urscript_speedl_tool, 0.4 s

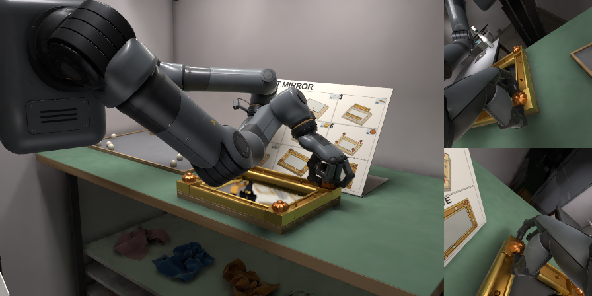R 260 349 997, 3 100 0, 73 -2 -68, 15, tips 15 25 107, 26 68 109, 6 45 64, -14 42 56. L 64 346 1182, -1 100 -2, 43 2 90, 17, tips 18 -23 108, 26 -68 108, 6 -45 63, -13 -42 56. Base. Camera 393, 0 25 97, 100 -1 0

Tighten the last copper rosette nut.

speedl(in_tool([0.000, 0.002, 0.000, 0.00, 0.00, -0.01]), a=5) # right
rq_move(255) # right
set_thumb([-0.005, -0.026, 0.009]) # right
set_index([0.003, 0.023, 0.012]) # right
set_middle([0.000, 0.000, 0.000]) # right
set_ring([0.000, 0.000, 0.000]) # right
speedl(in_tool([0.003, 0.000, 0.002, -0.02, 0.01, -0.01]), a=5) # left
rq_move(250) # left
set_thumb([-0.003, 0.029, 0.013]) # left
set_index([0.001, -0.025, 0.015]) # left
set_middle([0.000, 0.000, 0.000]) # left
set_ring([0.000, 0.000, 0.000]) # left
set_base([0.000, 0.000, 0.000])
